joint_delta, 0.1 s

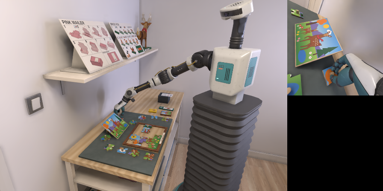R joints -6 59 54 88 -33 -32, 300 -700 44, 0 0 -100, 97 -26 0, 12, tips 15 33 125, 23 59 126, 6 60 125, -10 40 66, -21 39 60. Torso joints 431. Base. Camera 1018 426 742, -61 -71 -36, -76 65 1

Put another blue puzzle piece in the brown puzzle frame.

R520488477498494478491t500505500i500494500m500495500r500500500l500500500 B500500500
